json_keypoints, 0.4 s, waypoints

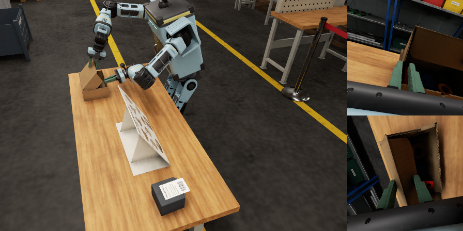R 551 -41 968, 38 -1 -92, -92 -1 -38, 37. L 488 100 924, 98 4 -21, 4 -100 3, 13. Base. Camera 593 1641 1810, -28 -73 -62, -94 33 3
{"right": {"points": [505.5, -40.5, 1079.3, 577.6, -41.2, 979.2, 524.7, -41.5, 957.4]}, "left": {"points": [370.2, 95.7, 948.8, 488.3, 83.5, 924.7, 486.8, 116.6, 923.5]}, "base": [0.0, 0.0, 0.000]}

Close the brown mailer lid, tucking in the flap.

{"right": {"points": [456.7, -41.6, 1027.8, 553.6, -42.6, 951.7, 509.7, -42.5, 916.5]}, "left": {"points": [359.6, 112.3, 1023.8, 470.5, 100.1, 976.6, 468.8, 133.2, 975.7]}, "base": [0.1, 0.2, 0.000]}
